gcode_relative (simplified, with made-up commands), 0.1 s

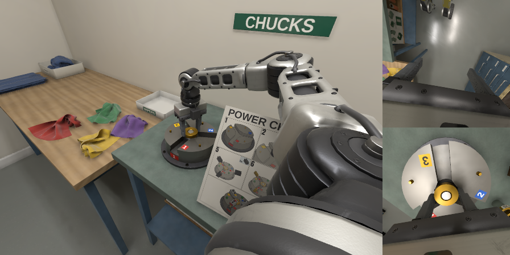R 433 -512 945, 0 -1 -100, -40 -92 1, 56. L 357 188 1308, 0 0 -100, 0 100 0, 110. Base. Head -53 36. Camera 93 -70 1358, 49 -65 -58, -79 -61 0

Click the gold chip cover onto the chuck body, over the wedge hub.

T1 G91 G1 X0.1 Y0.1 Z-2.6 A0.0 B0.0 C0.0 S45.4
